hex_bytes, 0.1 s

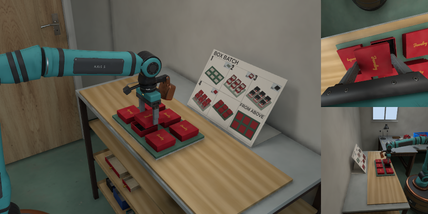R -48 666 1071, 0 100 -1, -57 1 82, 87. Camera 780, 0 50 86, 100 0 0

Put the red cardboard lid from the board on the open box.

7FD845831800800800391
